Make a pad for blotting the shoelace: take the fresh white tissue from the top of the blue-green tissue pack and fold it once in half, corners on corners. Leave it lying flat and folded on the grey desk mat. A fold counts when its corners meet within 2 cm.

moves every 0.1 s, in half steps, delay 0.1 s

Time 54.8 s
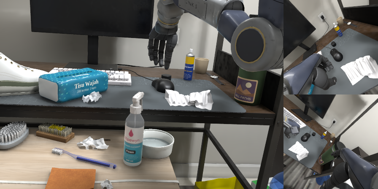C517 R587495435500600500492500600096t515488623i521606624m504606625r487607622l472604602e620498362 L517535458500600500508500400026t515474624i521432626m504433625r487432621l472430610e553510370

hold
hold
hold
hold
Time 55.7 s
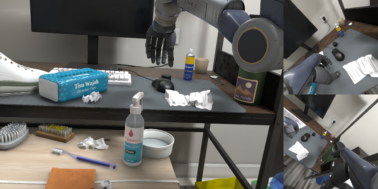C517 R587495435500600500492500600096t515488623i521606624m504606625r487607622l472604602e620498362 L517535458499600500508500400038t557449615i524391621m503401630r486413624l470421609e553510370

Lt497446459i503467476m501451478r497448479l491459479
Lt486466474l494471480
Lt489486489i501492492m500490490r499487490
Lt494497499m500493493r499492492l499494494
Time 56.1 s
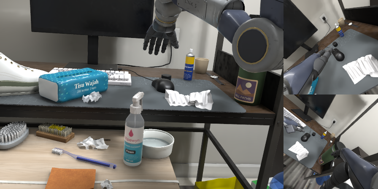C517 R587495435500600500492500600096t515488623i521606624m504606625r487607622l472604602e620498362 L517535458499600500508500400027t558397574i527358598m504352607r483361604l461380588e553510370

L511506495504500499500r500494494
L541524492517500501500r500496496
L567540489528500503500
L578546484533500502500
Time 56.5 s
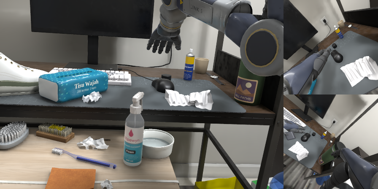C517 R587495435500600500492500600096t515488623i521606624m504606625r487607622l472604602e620498362 L524540458499599511508511401030t555396575i527356597m504346602r482355598l460377585e557510358

L578546487534500501500
L576548488533500502500
L576550488533500502500
L574548489533500502500
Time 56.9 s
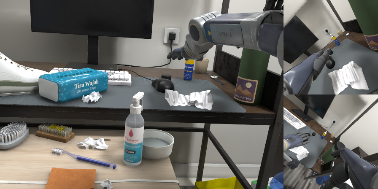C517 R587495435500600500492500600096t515488623i521606624m504606625r487607622l472604602e620498362 L539548456497595532507532406030t555396575i527356597m504346602r482355598l460377585e560507343

L568548491528500503500
L554552495517500501500
L540554500
L533554502
